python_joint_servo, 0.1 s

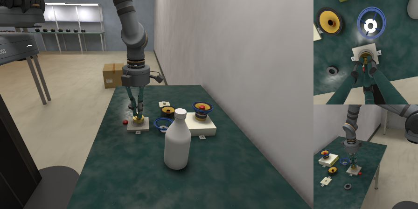R joints -28 39 61 101 -5 21 135, 565 4 60, 0 0 -100, 48 -88 0, 14. Torso joints 793. Base. Camera 591 -562 404, 8 88 -47, 100 -8 2
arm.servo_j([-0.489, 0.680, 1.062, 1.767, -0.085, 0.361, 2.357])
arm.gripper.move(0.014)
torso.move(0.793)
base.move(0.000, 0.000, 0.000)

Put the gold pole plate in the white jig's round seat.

arm.servo_j([-0.490, 0.683, 1.073, 1.765, -0.083, 0.351, 2.358])
arm.gripper.move(0.010)
